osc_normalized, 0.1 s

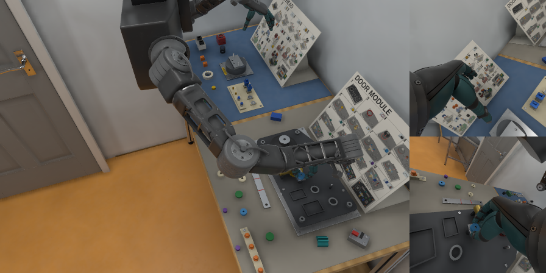R 442 -425 88, -1 1 -100, -83 56 1, 18, tips 15 29 125, 25 63 126, 6 62 126, -10 40 66. L 418 252 254, 0 0 -100, -98 20 0, 96, tips 15 12 123, 21 -106 124, 4 -106 125, -13 -107 122. Base. Camera 109 -1035 1097, 1 64 -77, 99 -10 -8

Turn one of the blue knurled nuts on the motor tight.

[-0.003, -0.001, 0.002, 0.002, 0.000, -0.205, 0.93, 0.000, 0.000, 0.000, -0.002, -0.012, -0.004, 0.000, 0.000, 0.000, 0.000, 0.000, 0.000, 0.000, 0.000, 0.000, 0.000, 0.000, 0.000, -1.00, 0.000, 0.000, 0.000, 0.000, 0.000, 0.000, 0.000, 0.000, 0.000, 0.000, 0.000, 0.000, 0.000, 0.000, 0.000]
